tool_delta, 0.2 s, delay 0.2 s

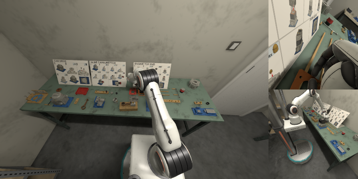R 122 828 664, 6 100 0, 100 -6 1, 0, tips 24 51 154, 26 80 157, 9 62 92, -14 59 82, -31 59 75. Base. Head 3 49. Camera 1634, 0 76 65, 100 0 0

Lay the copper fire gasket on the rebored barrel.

R500500493t500503499i501497499m500501499r500501499l500500500 B500500500
